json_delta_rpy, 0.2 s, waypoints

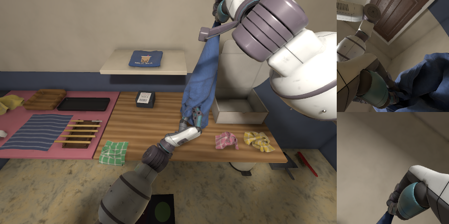R 700 -152 1412, 85 -2 -53, 53 -1 85, 0, tips 20 50 153, 29 61 154, 6 59 154. L 638 -102 1076, 91 -20 37, 35 85 -40, 0, tips 19 -46 154, 31 -62 155, 6 -62 153. Base. Head 0 43. Camera 165 0 1504, 73 0 -68, 0 -100 0

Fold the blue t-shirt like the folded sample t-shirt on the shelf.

{"right": {"position": {"x": 2.6, "y": -15.5, "z": -9.4}, "rotation": {"roll": -0.1, "pitch": 0.0, "yaw": 5.0}, "thumb": {"thumb_x": 2.9, "thumb_y": 15.4, "thumb_z": -5.2}, "index": {"index_x": -0.5, "index_y": -10.5, "index_z": -4.2}, "middle": {"middle_x": 0.9, "middle_y": -3.8, "middle_z": -1.5}}, "left": {"position": {"x": -6.9, "y": 9.2, "z": 8.8}, "rotation": {"roll": -6.6, "pitch": 2.6, "yaw": -4.6}, "thumb": {"thumb_x": 3.5, "thumb_y": -20.4, "thumb_z": -6.7}, "index": {"index_x": -1.3, "index_y": 11.4, "index_z": -4.8}, "middle": {"middle_x": 0.1, "middle_y": 2.2, "middle_z": -1.2}}, "base": {"forward": 0.0, "left": 0.1, "turn_left": 0.0}, "head": {"pan": -0.1, "tilt": 0.0}}
